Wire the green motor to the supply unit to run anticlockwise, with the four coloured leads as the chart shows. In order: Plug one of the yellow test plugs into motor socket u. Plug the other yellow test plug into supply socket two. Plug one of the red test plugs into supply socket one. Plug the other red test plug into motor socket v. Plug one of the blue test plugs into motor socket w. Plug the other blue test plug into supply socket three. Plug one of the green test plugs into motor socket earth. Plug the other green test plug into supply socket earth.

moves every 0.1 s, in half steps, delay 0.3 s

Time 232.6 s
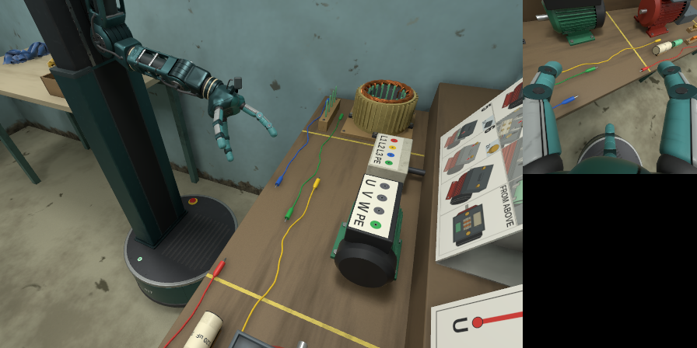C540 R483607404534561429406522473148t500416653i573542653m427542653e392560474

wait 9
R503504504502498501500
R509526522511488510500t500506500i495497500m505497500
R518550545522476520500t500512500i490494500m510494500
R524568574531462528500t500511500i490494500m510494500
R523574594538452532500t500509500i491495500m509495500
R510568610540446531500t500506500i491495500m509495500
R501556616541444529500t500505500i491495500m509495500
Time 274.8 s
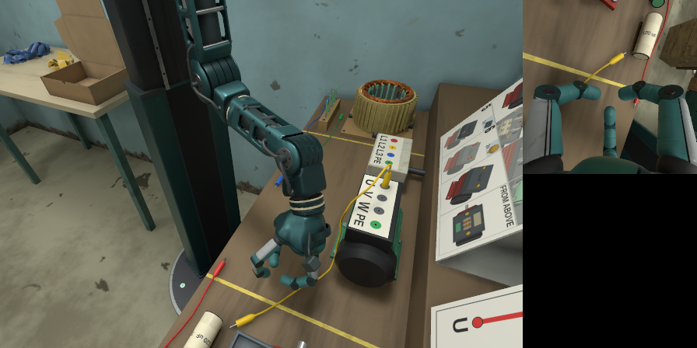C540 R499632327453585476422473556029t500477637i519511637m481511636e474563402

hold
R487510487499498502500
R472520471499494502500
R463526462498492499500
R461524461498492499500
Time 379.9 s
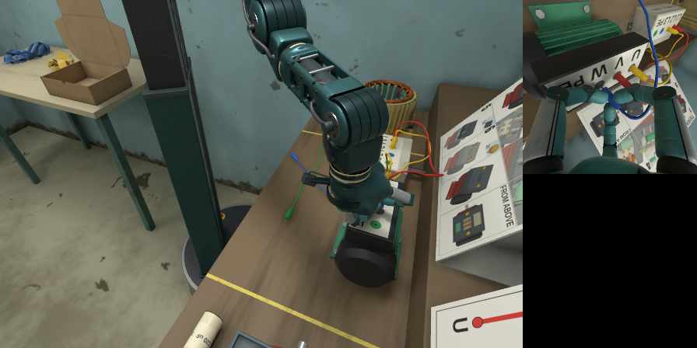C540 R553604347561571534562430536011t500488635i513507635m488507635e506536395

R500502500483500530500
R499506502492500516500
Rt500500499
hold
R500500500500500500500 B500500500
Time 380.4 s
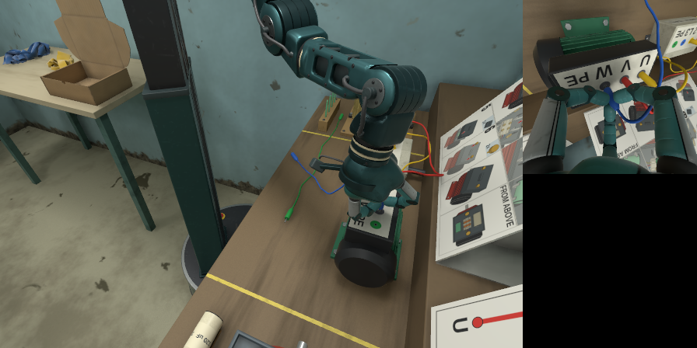C540 R552604347541588523576453545009t500490633i513507635m488507634e511539400

R500500500
hold
hold
hold
hold
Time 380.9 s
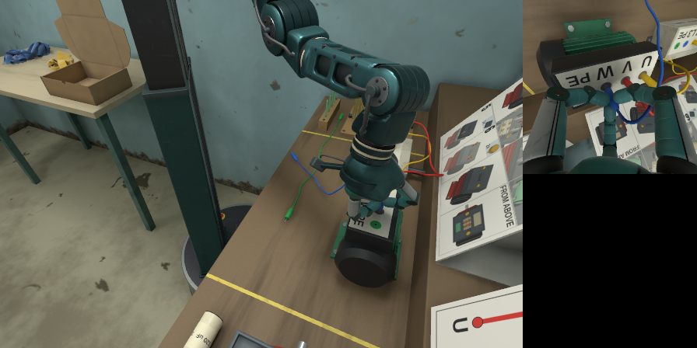C540 R552605347540589522577454545009t500490632i513507634m488507635e512539400

R500504500
R500508500
R500510500
R500510500
Rt500501500i493496496m507496496
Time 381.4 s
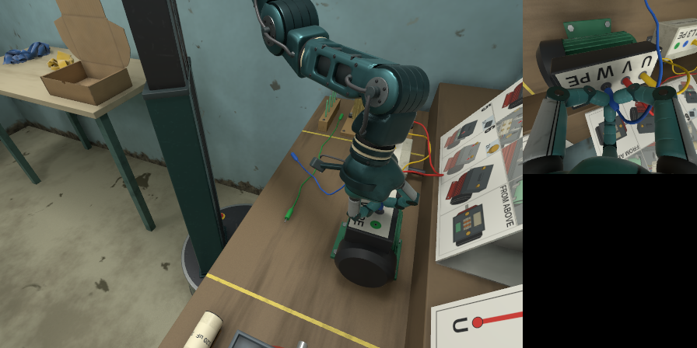C540 R552605347541589522576454545009t500490632i513507634m488507634e512539400

Ri493496497
hold
hold
R501500498t500502500
hold
Ri492496496
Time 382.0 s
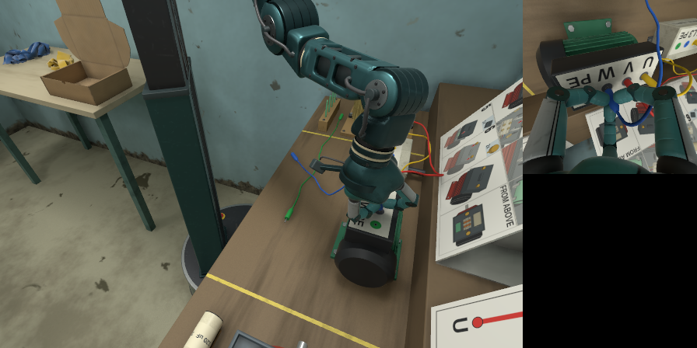C540 R552606347541589522576454545009t500490633i513507634m489507634e512539400

Rm508495496
R500500500t500502499
Ri492495495
Rt500503499
Ri491495495
hold
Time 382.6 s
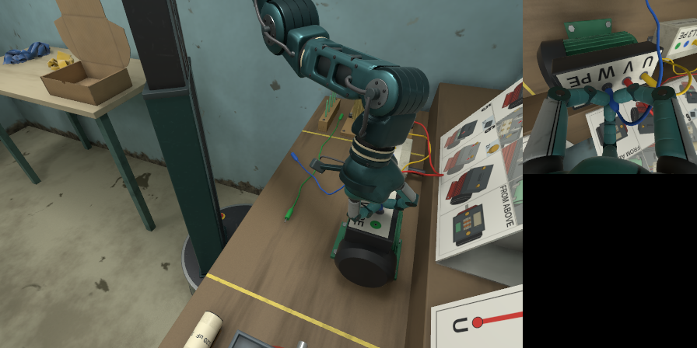C540 R552605346540589522577454545008t500491634i513507635m489506635e512539400

Rt500502499i492496495m507496495
Rt500497501i497498498m503498498
Rt500493502i501501500m497501500
Rt500491503i503502501m496503501
Ri503502501m495503501
Rt500497501i503502501
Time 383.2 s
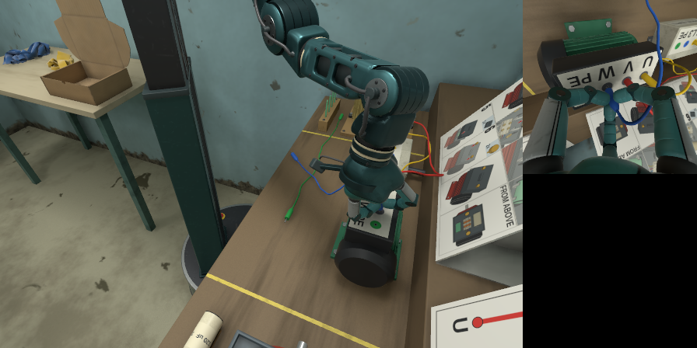C540 R552605346540589522577454545008t500491634i513507636m489507636e512539400

Rt500499500i501501500m499501500
hold
R502498501496496507500
R504500504488492521500
R508500506481488531500
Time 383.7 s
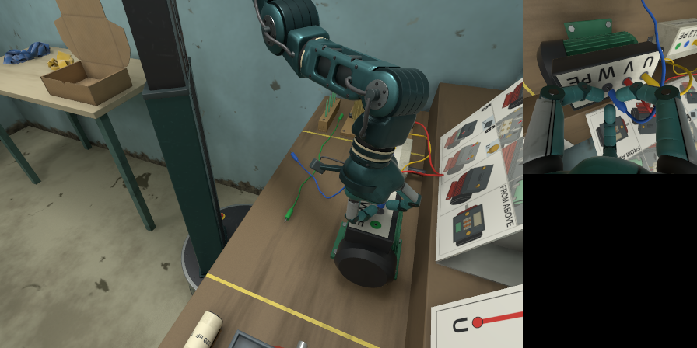C540 R552605346540589522577454545021t500482637i516510637m484509637e512539400

R509500509477486533500
R507498508477484533500
R505498507479484534500
R504498504482488527500t500505500i496497500m504497500
hold
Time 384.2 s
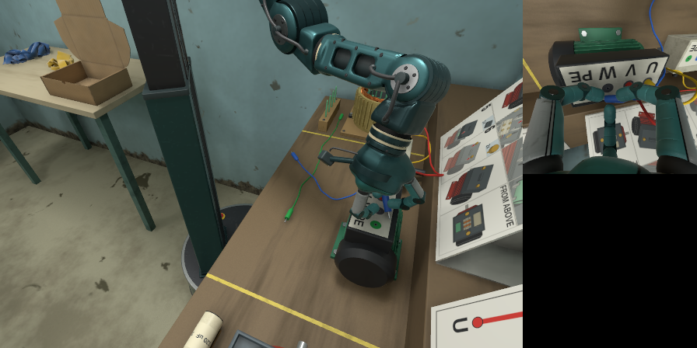C540 R553605347522596514579474555021t500482637i516509637m484509637e517539404

Rt500505500i496497500m504497500
Rt500504500i495497500m505497500
Rt500504500i495497500
Rt500504500i495497500m505497500
Rt500505500i495497500m505497500
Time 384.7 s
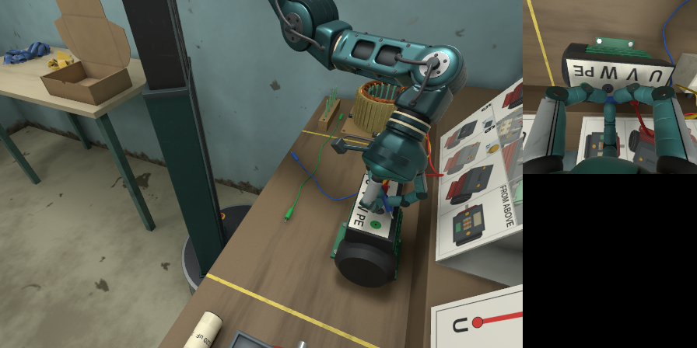C540 R553605348504600503577495563012t500487637i513507637m487507637e522540408

Rt500505500i495497500m505497500
Rt500502499i497498498m503498498
Rt500503497i495497496m505497496
Rt500504497m505497496
R496502498
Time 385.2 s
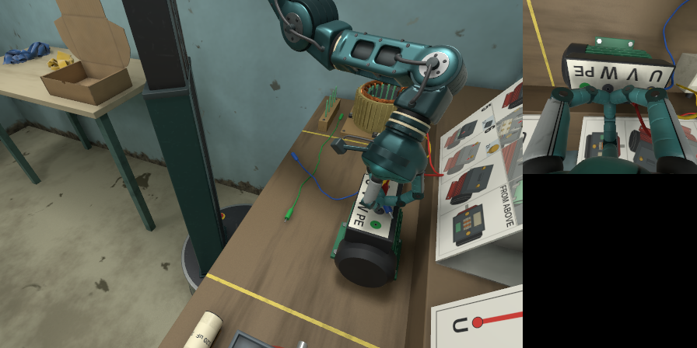C540 R553605348504600503577495563000t500492638i507504638m493504638e522540408

R496506498
R496512498
R499518502
R499520502
R499518502
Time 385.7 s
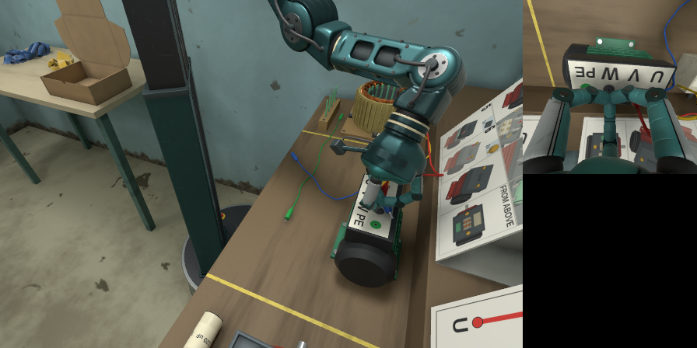C540 R552606347504600503577495563000t500493637i507504638m493504638e522540407

R499514502
R499516502
Rt500502499
Rt500502499m504498498
Rm503498498
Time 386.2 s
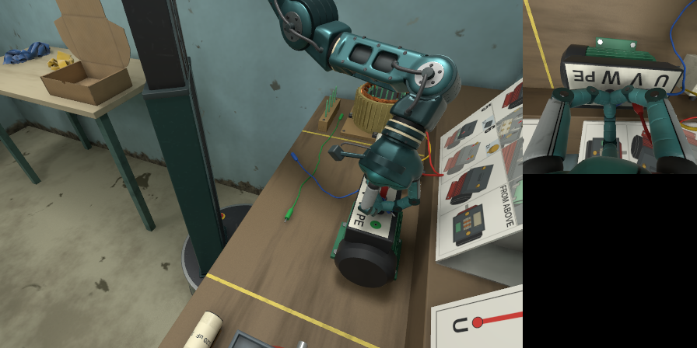C540 R552609347505600503577494563000t500493636i507504637m493504637e522539407

R498514504t500502499
Ri496498497
Rt500501499
R499510502
R500502500
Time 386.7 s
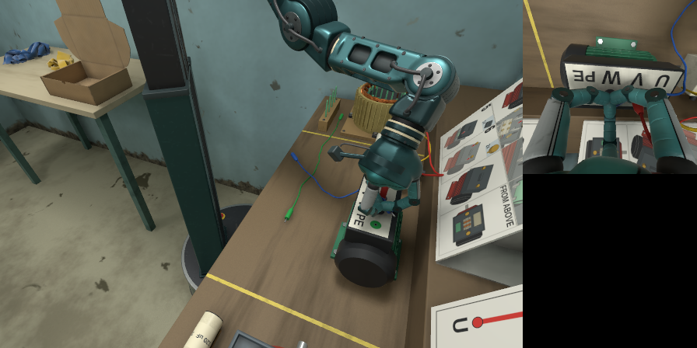C540 R552609347506600502577494563000t500493636i507504637m494504636e522539407

R500498500t500499500i498499498m501500499
Rt500493501i505503500m495503500
R500498500t500486501i512507500m488507500
Rt500485501i513508500m486508500
R502492501t500490500m488507501
R502484501t500496500m494504501
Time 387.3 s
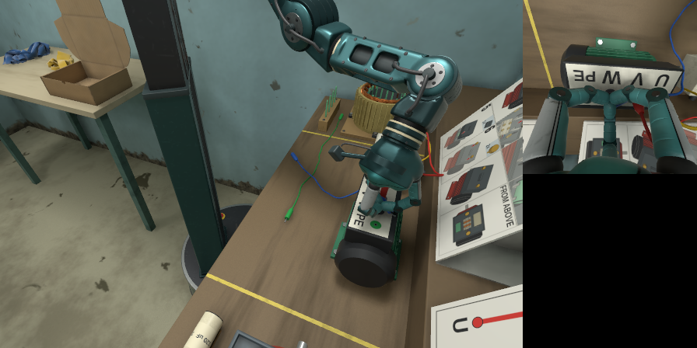C540 R552609347505600503577494563004t500488636i509505636m492505636e522539407

R502482501m498501501
R501488503
Rt500501500m501499500
hold
Ri499500500
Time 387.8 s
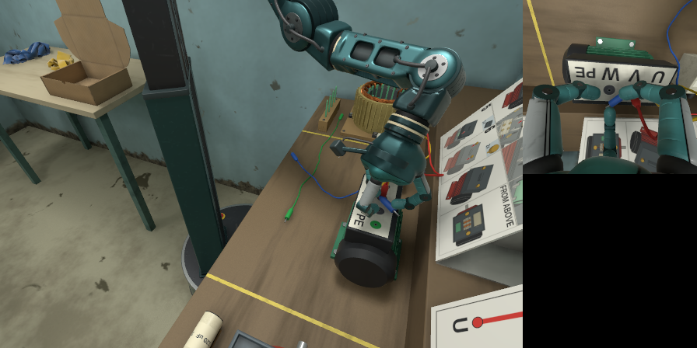C540 R553606347504600503577495563032t500476637i520512637m479512637e522540407

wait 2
R500492500499492502500
R500486500499480502500t500499500i501501500m499500500
R504482502497462501500
R507482504497446501500t500498500i502501500m498501500
R511484505496432503500
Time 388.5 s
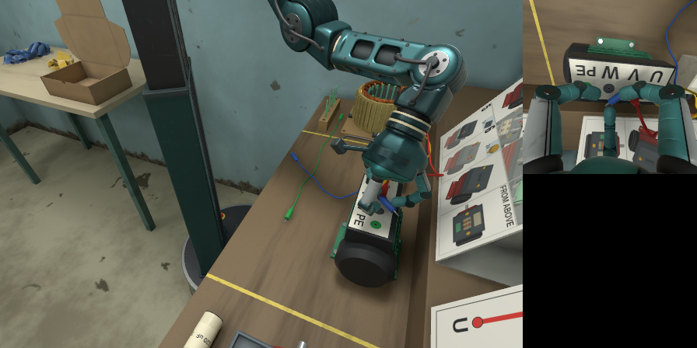C540 R553604347504600503575495566030t500477637i520511636m480512637e522540408

R513488506494428504500t500498500i502501500m498501500
R513494506495438502500
R511498505497454501500
R508498502497474501500
hold
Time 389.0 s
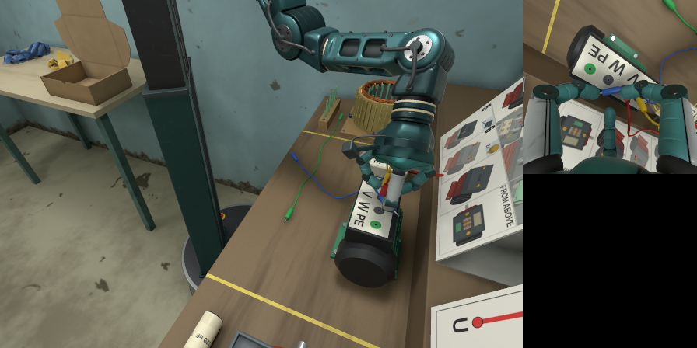C540 R555601348500600501531499595035t500474637i522513637m478513637e518546414

R502500501500498500500
R500500500
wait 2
R499516502501498498500
R497532501501496498500
R497542501
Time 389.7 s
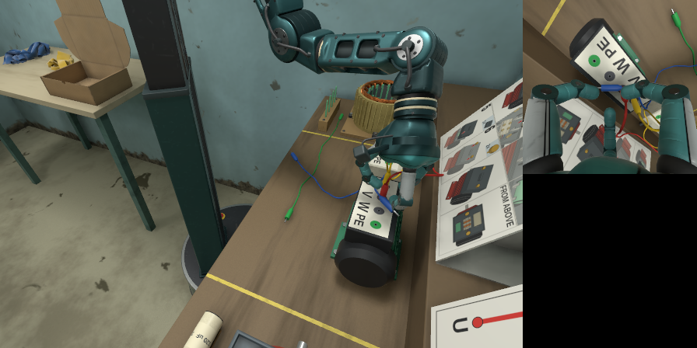C540 R556600349499600500515500599036t500474637i523513637m477513637e516548416

R501538498
R500530500
R500522500t500504500i497499500m503498500
R500514500t500509500i493496500m508496500
R500506500t500503500i497498500m503498500
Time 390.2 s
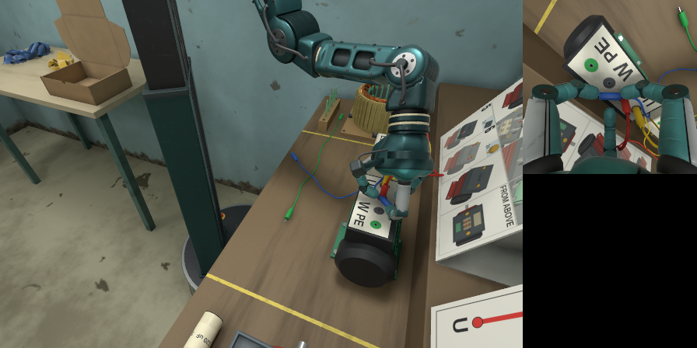C540 R556608349500600500513500599036t500474637i523513637m477513637e516548416

R500502500t500502499i497498498m503498498
Rt500503498i495497497m505497497
Rt500504498i495497497m505497497
hold
Rt500503499i497498499m503498499
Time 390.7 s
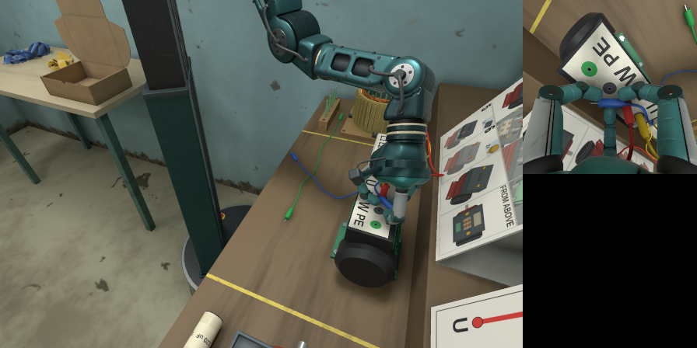C540 R556611349500600500513500599025t500479636i518511636m482510636e516548416

hold
hold
Rm504498498
Ri496498498m505497497
R498494499t500502499
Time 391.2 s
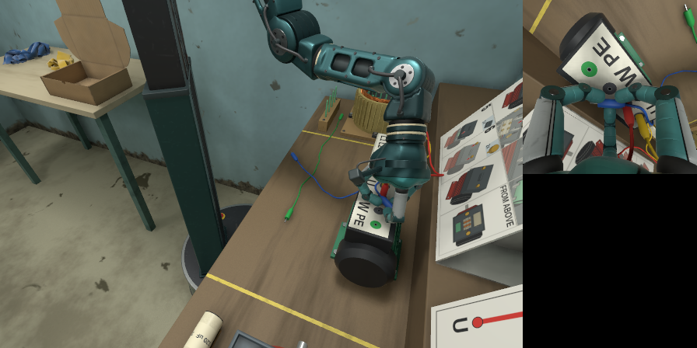C540 R556611349500600500513500599017t500484635i515508634m485509635e516548416

R495488497i496498498
R490480493m505497497
R481476488
R464472478496502498500
R447474472491504496500m506497496
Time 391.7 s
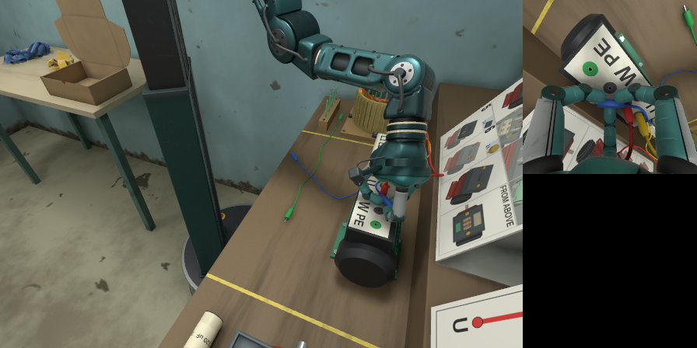C540 R556610348500600500513500599016t500484634i514508634m485508635e515548416

R432482475481508488500
R426490483472512484500i497499498
R422502495468518484500i497499498
R424510505469522487500i497499498
R422526513478526489500t500501500i497500499m505497497
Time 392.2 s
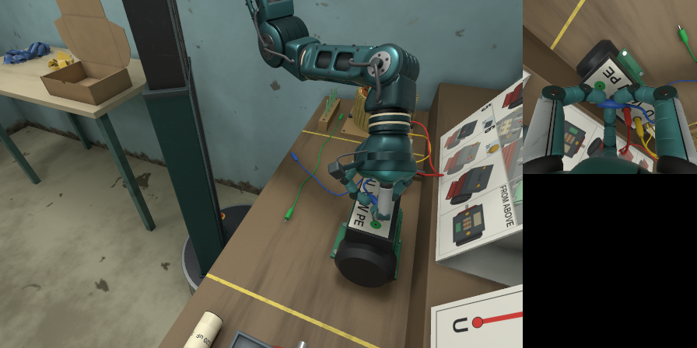C540 R546604343504600493516506598015t500485634i513508634m485508635e508552418

R421540519488528492500i497499499
R424554523500530496500i497499499
R432562525509530500500i496499498m506497496
R442568523521528503500i496499498
R452570521530524506500i496499498
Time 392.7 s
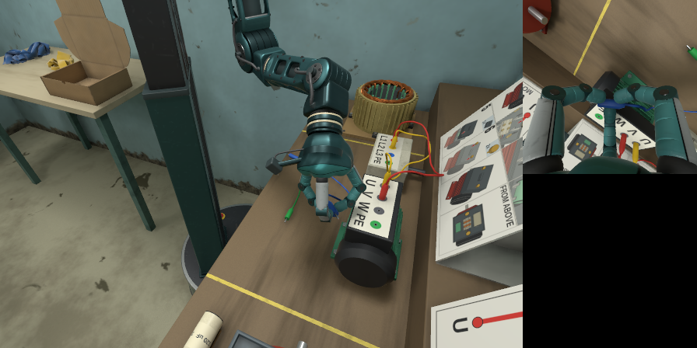C540 R525608343512595471537523590015t500484635i513508634m485508635e494560434

R461576516534518508500i497500498
R469580514532514507500i497500498
R479580510524510505500i497500498
R486574506516508503500i496500498
R494560504i496500499
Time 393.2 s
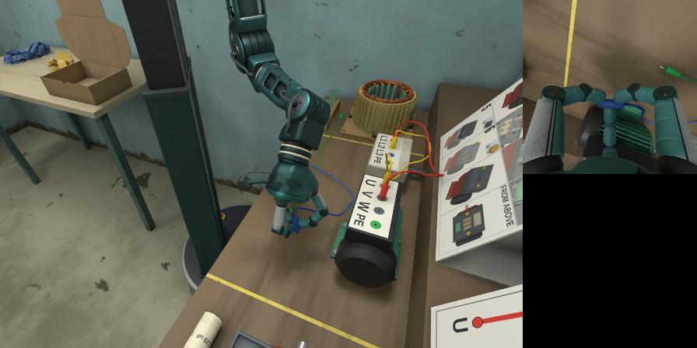C540 R511626349504599487556509582015t500484635i513508634m485508635e494560431

R496548503502502501500i496500499
R499538502i496500499
R500530500i496500498
R500522500i496500498
R499518502i497500498m505498497
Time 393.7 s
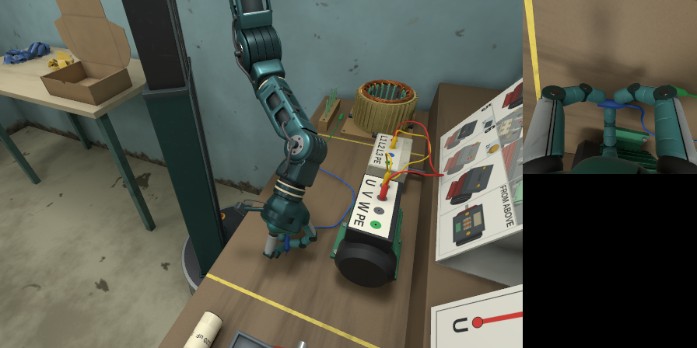C540 R507643351501600500561500579015t500484635i513508634m485508635e497556420

Ri499500500m502499499
R500502500t500499500i501500500m499500500
Rt500498500i501501500
Rt500497500i502501500m499501500
Rt500497500i502501500m498501499
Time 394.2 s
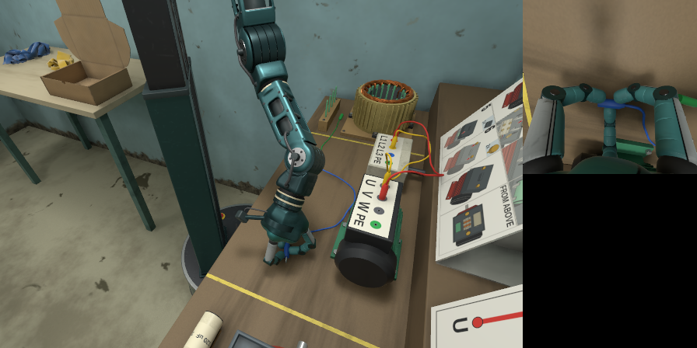C540 R507649351501600500561500579015t500484635i513508634m485509635e499553416

Rt500494501i506503501m495503500
Rt500493501i507504501m494504501
Rt500494501
Ri504502501
hold
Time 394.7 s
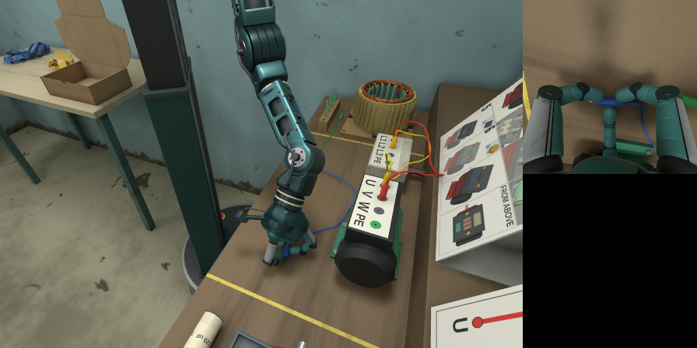C540 R507649351500600500561500579023t500480635i516509635m482510635e499553416

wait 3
R500498500
R500488500
R500476500497498501500
R502464505488488505500
R504458511478478509500t500501500i499499500m501499500
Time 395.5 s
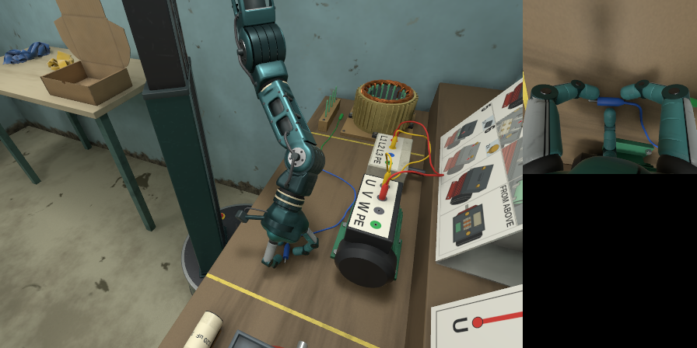C540 R507649351500600500561500579035t500474636i522513636m477513636e499553416

R505458521466464515500t500503499i498499499m502499499
R507462526457456519500t500502500i498499500m502499500
R507476530455452520500
R507488526455454518500t500502499i497498498m503498498
R506498519466464515500t500499500i499500500m501500500
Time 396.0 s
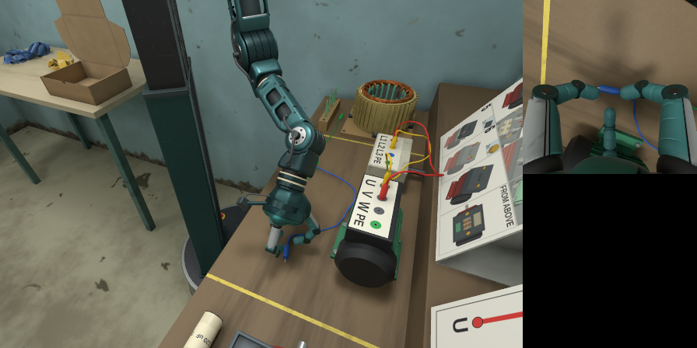C540 R508640353496599485548515586033t500475636i522513636m478513636e494560432

R505502512478476509500t500501499i497498499m503498499
R504502504487486503500t500500501i500500501m500500501
Rt500501500i499499500m501499500
Rt500500501i501501501m499501501
hold
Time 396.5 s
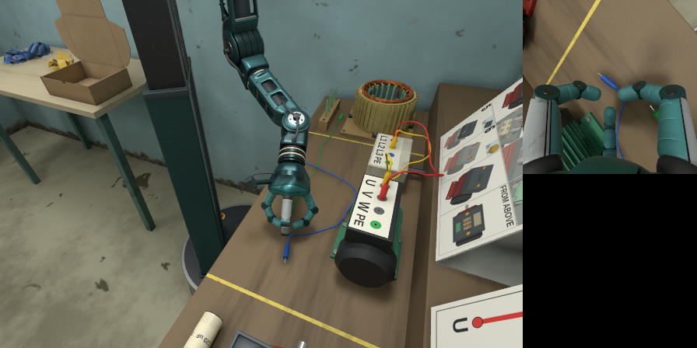C540 R509636357492588453514548587029t500477635i519511635m481511635e486563450

hold
R496520485499506502500
R495538473499512502500
R495544469
R495542473
R496534480
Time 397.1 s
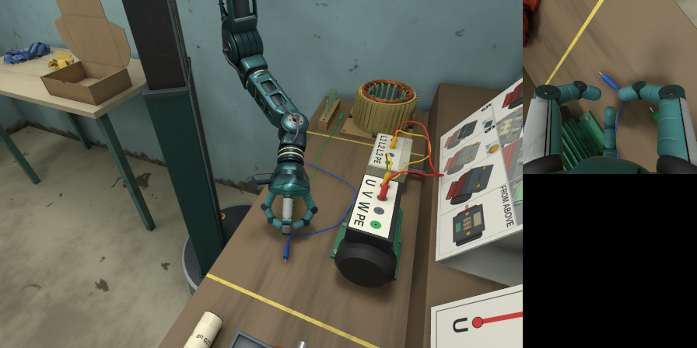C540 R509638357493586450513550586029t500477636i519511636m480511636e487563449

R497524487t500503500i498499500m502499500
R498514495t500505500i496498500m504498500
R501510498t500505500
R499510502t500504500i496498500m504498500
Rt500503500i497498501m503498501
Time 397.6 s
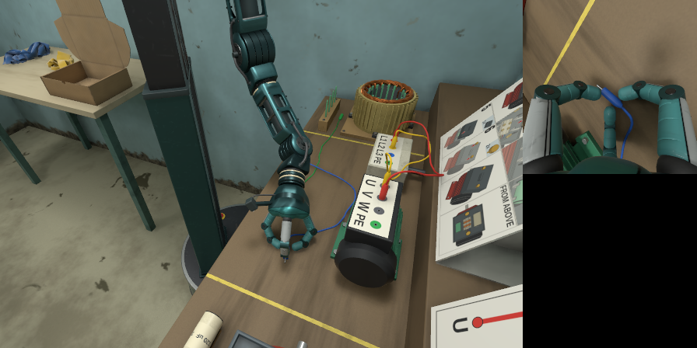C540 R508647351491586451516550585028t500478636i519511636m481511636e494561436

Rt500503500i497498501m503498501
Rt500499500i500500501m500500501
Rt500501498i498499498m502499498
Rt500501498i497498497m503498497
Rt500504498i495497497m505497497
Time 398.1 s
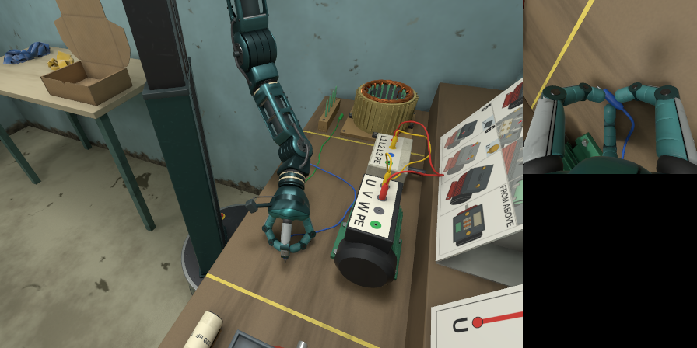C540 R508648350491586451516550585017t500484636i515509636m485508636e494560435

Ri496498499m504498499
hold
R499506502t500501500
R499504502t500500501m504498498
hold
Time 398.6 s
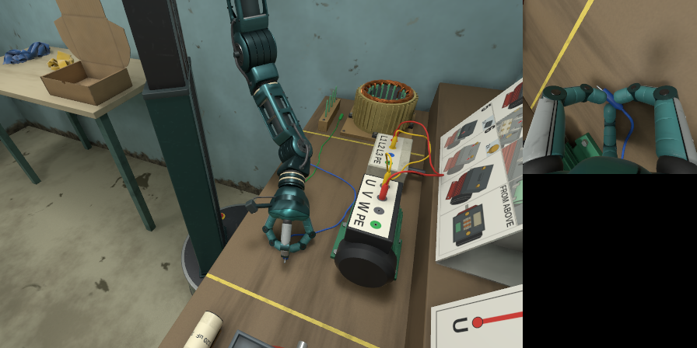C540 R508648350491586451516550585013t500486634i513508634m487508635e494560435

Ri496498498
Ri496498498
Ri496498498
Ri496498498m505498497
Ri496498498m505498497
R499502502i495498497m506497496
R499492502502502501500t500502499i493497495m508496494
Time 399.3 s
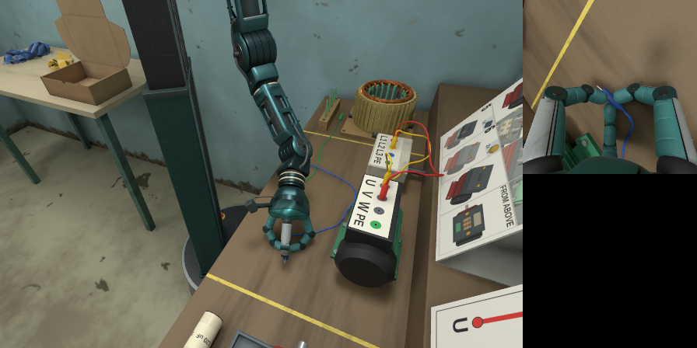C540 R508648350491586450516550585012t500487634i513508635m487508635e494561435

R502478501501502498500i492497495m509496494
R507458499502504492500i492497495m508496494
R512442499504506487500t500501500i492497495m508496494
R521426502505510476500t500500501i492497495m509496494
R531418500505512467500i492497495m509496494
R539412497505516453500i492497495m509496494
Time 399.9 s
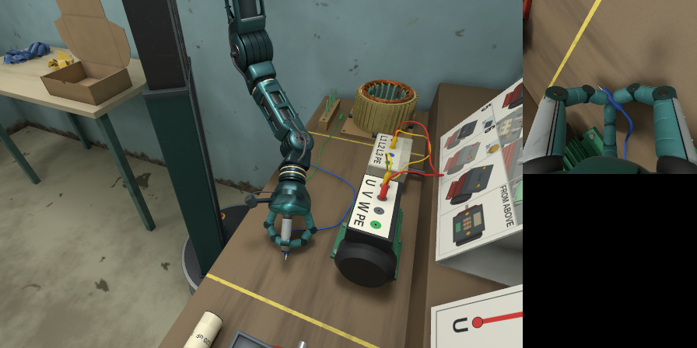C540 R509642350493587452520548585011t500488633i513507635m487507635e492562439

R546408496508518444500i492497495m509497494
R549410495516518441500i492497495m509497494
R551418496525518441500i492497495m509497494
R552424494537516447500i491497495m509497494
R553428493550514453500i491498495m509497494
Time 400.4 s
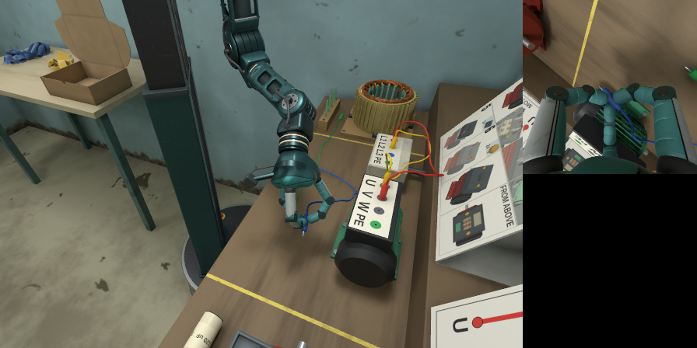C540 R519620350520588457546531583011t500488634i513507635m487507635e487563448

R554432491560510460500i491498494m509497493
R551440492567506468500i491498494m509497493
R549446491571504479500i491498494m509497493
R549452491571502486500i491498495m509497494
R546460492567502495500i491498495m509497494
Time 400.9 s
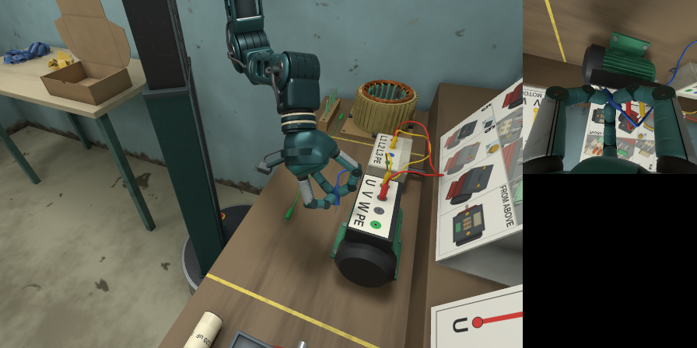C540 R533601349552584486559475576011t500488634i512507635m487507635e491561435

R546468493558500500500i491498495m509497494
R547480494546500502500t500499501i491498494m510497493
R549496495535500502500i491498494m510497493
R541524498521500502500i491498494m510497493
R530546499i491498494m509498493
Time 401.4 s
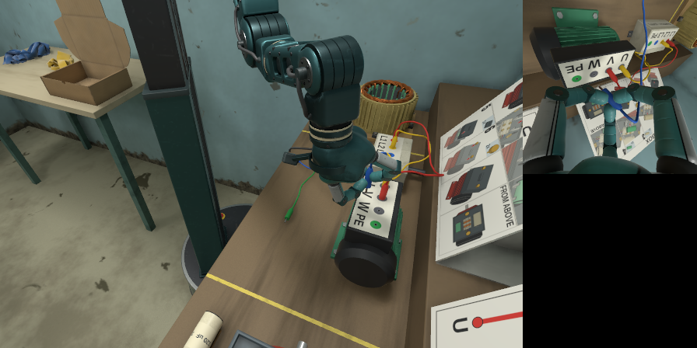C540 R545590349559574531557434549011t500488634i512507635m487507635e500546404

R517552502i491498494m509498493
R506540501i491498494m510497493
R500522500i491498494m510497493
R498510499i491498494m510497493
Ri491499495m510498494
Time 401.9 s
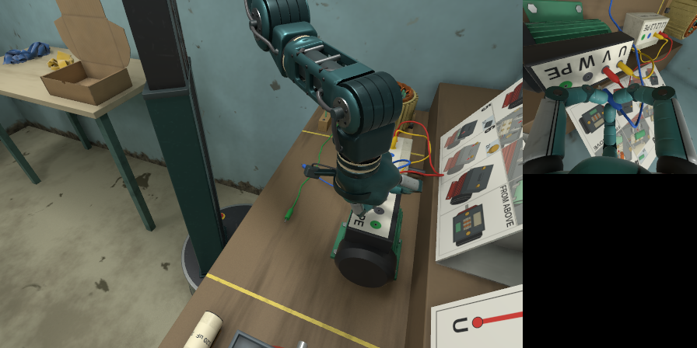C540 R554598349558570541558429540011t500487635i512507635m487507635e507535393

Ri491499495m510498494
Ri491499494m510498493
Ri491498494m510497493
Ri491498494m510497493
Rt500499501i491499494m510497493
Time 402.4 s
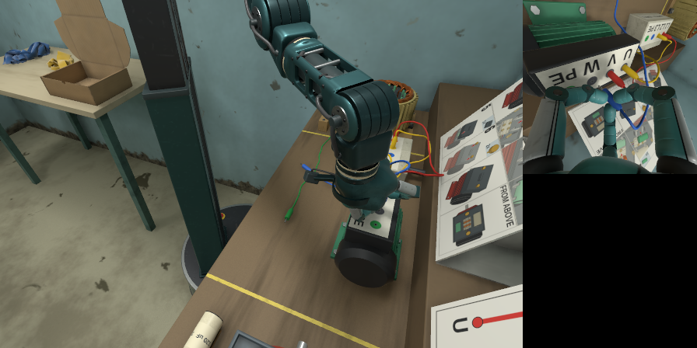C540 R553600349558570541558429540011t500487635i512507635m487507635e507534393

R500500500i491499494m510498493
R499506497501502503500i491499494m510498493
R498512495i491499494m510498493
R497514496i491499494m510498493
R498514499i491499494m510498493
R498510499i491499494m510498493
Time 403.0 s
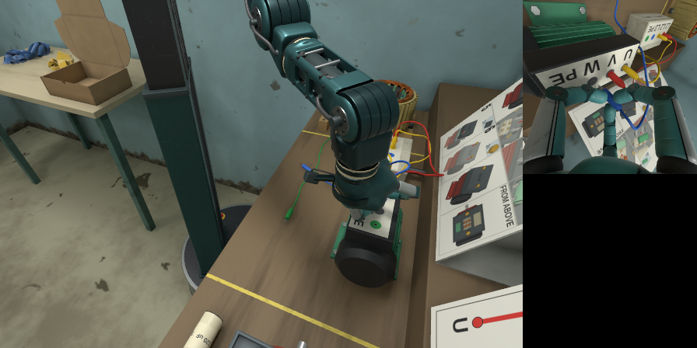C540 R553601348558571540558429539012t500487635i513507635m487507635e507534392

R500508500497500501500i491499495m510498494
R498506499492500512500i491499495m510498494
R498502499486500520500i491499495m510498494
R498500499483500525500t500504497i494496496m507496496
R498502499484500523500
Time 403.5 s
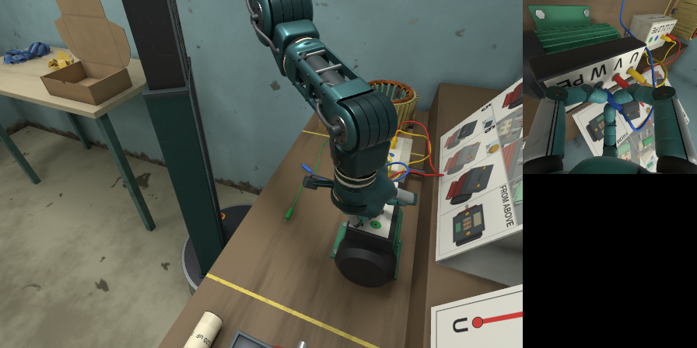C540 R553604348558571540559430539012t500487636i513507634m487507635e508532391

R498506499490500515500t500503497
hold
hold
R500500500
R500500500
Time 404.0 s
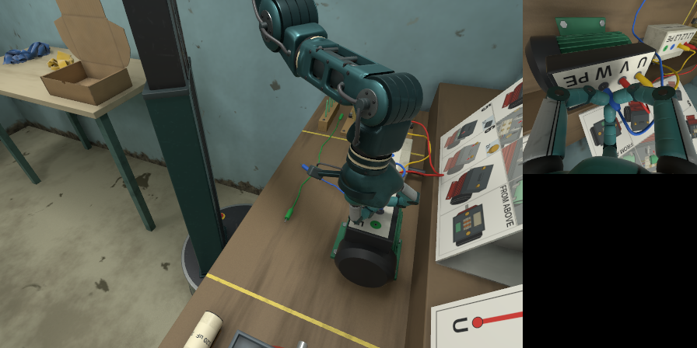C540 R552605347544584530570446547010t500490633i513507634m487507635e511536397

hold
hold
hold
hold
R500504500
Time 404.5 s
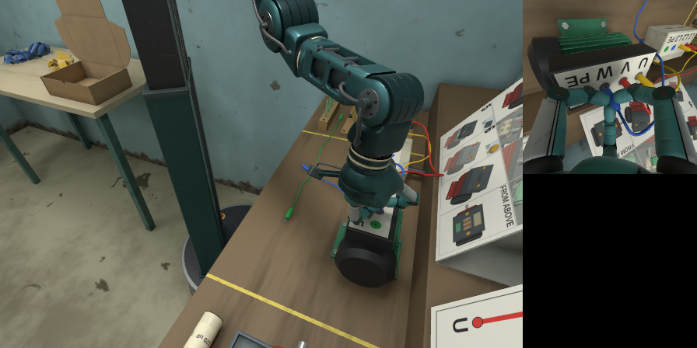C540 R552605347544584531570446547010t500490632i513507635m487507635e511536397

R500508500498500499500
R500510500
R499512502
hold
hold
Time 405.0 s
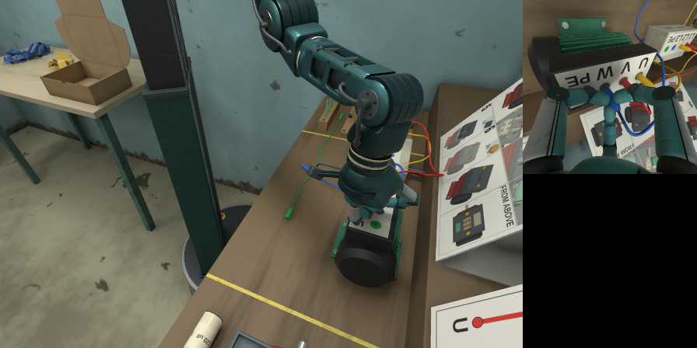C540 R552605347544584530570446547010t500490632i513507635m487507635e511536397

hold
hold
hold
hold
hold
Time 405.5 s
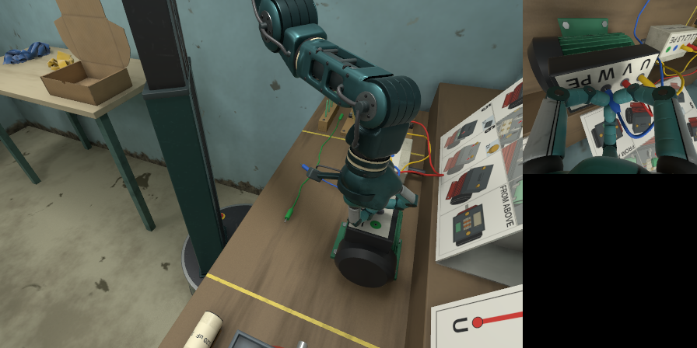C540 R552606347545584530570446548009t500490632i512507634m488507634e511537397

hold
R500504500490500515500
R500504500482500527500t500503498i490494493m510494493
R501506503487500522500t500505497i487493491m512493491
R501510503495500511500
R499512502m513493491
